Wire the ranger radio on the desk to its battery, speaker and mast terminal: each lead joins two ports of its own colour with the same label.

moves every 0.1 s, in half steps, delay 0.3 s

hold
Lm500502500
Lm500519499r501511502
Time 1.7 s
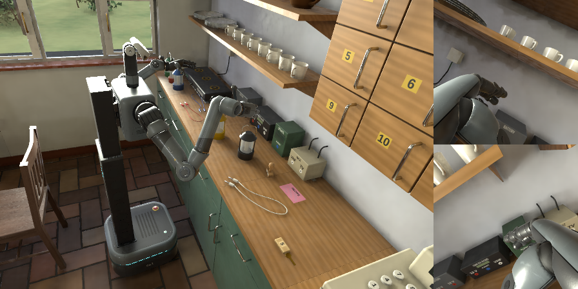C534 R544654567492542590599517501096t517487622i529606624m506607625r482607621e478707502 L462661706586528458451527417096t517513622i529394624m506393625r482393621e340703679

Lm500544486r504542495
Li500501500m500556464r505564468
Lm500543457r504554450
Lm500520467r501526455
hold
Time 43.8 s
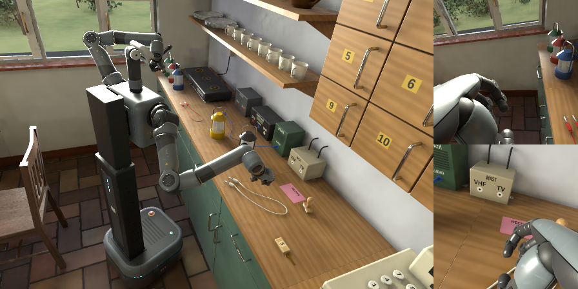C534 R559720504482593532596509526012t517526607i526566609m506544575r487540567e460702473 L420660682532591525573493432013t517474607i526433609m506456575r487460567e336610647

R436540526499472496500
R454530519500480497500
R475516510500490500500
R493506503
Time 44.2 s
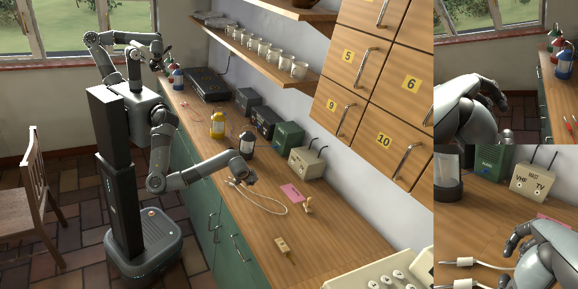C534 R544730510480594527589506546012t517526607i526566609m506544575r487540567e448705474 L420660682532591525573493432013t517474607i526433609m506456575r487460567e336610647

hold
hold
R491516508
R481532515
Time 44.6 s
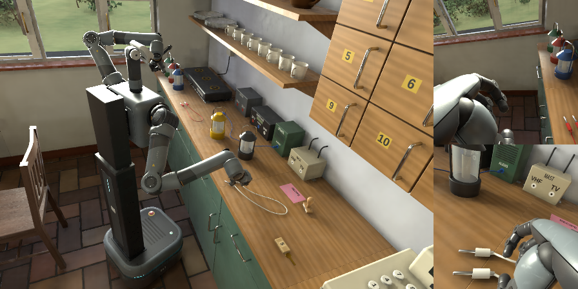C534 R539733512479594525585505552012t517526607i526566609m506544575r487540567e443706475 L420660682532591525573493432013t517474607i526433609m506456575r487460567e336610647

R480538516
R484538515500498500500
R489532509
R497522503
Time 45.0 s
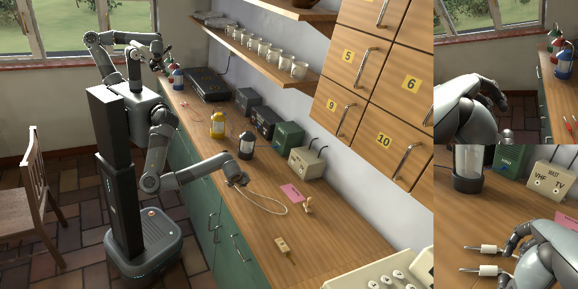C534 R536738515479594525585505552012t517526607i526566609m506544575r487540567e440708477 L420660682532591525573492432013t517474607i526433609m506456575r487460567e336610647

R500510500
hold
R500500500
hold
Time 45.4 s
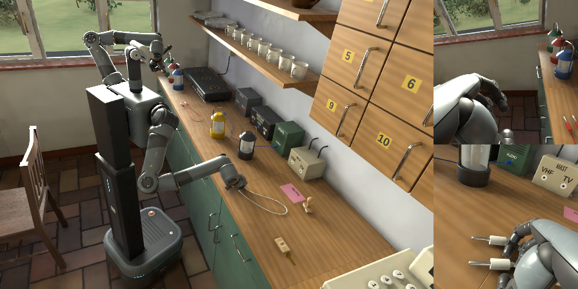C534 R535743516478594525585505553012t517526607i526566609m506544575r487540567e438709478 L420660682532591525573493432013t517474607i526433609m506456575r487460567e336610647

Rt500502500i500497500
Rt500505500i499495500
R501502502
Ri499495500
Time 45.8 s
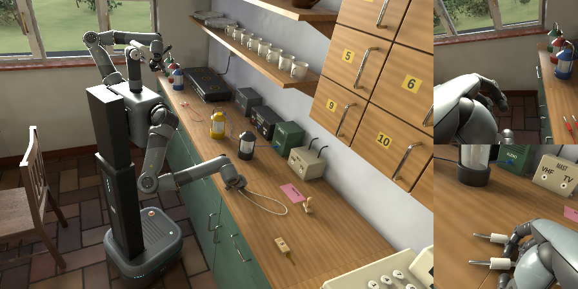C534 R535743516478594525585505553012t517526607i526566609m506544575r487540567e438709478 L420660682532591525573492432013t517474607i526433609m506456575r487460567e336610647

Ri499495500
Rt500501500i499495500
Rt500497500i500499500
Rt501503499i500496498m500500499r500500499
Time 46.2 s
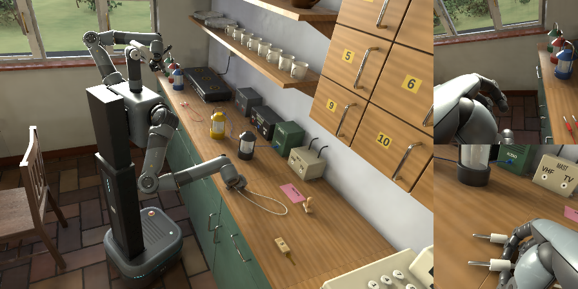C534 R535744516478594525585505553004t517531607i525560609m506544575r487540567e438709478 L420660682532591525573492432013t517474607i526433609m506456575r487460567e336610647

Rt501508497i499492495m500500497r500500497
Rt501512496i499489494
Rm500500497r500500497
Rm500500497r500500497
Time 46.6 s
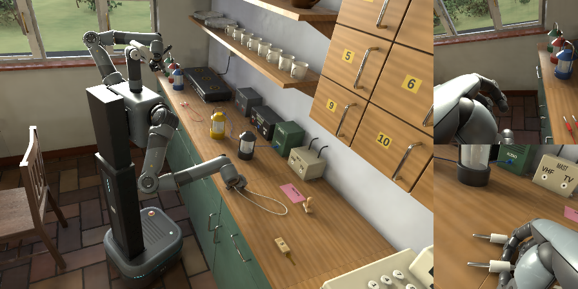C534 R535744516478594525585505553004t517530607i525557609m506544574r487540566e438709478 L420660682532591525573492432013t517474607i526433609m506456575r487460567e336610647

Rm500500497r500500497
Rt503510496m500500497r500500497
Rm500500497r500500497
R500496500
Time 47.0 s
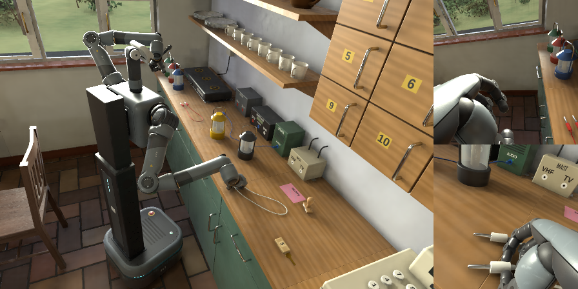C534 R535744516478594525585505553001t516532607i525556608m506544570r487540562e438709478 L420660682533591525573492432013t517474607i526433609m506456575r487460567e336610647

R500476500m500500497r500501497
R500454500
R505436503500506500500
R512432508500514503500m500501498r500501499
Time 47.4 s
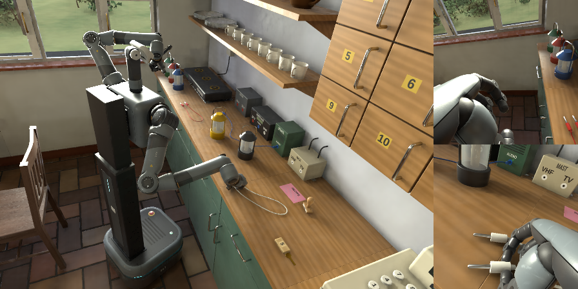C534 R535743516478594525585505553001t516532607i525556608m506544567r487540559e438709478 L420660682532591525573492432013t517474607i526433609m506456575r487460567e336610647

R524452514497522505500
R536476520497530505500
R539490523498534507500
R538494521496536508500
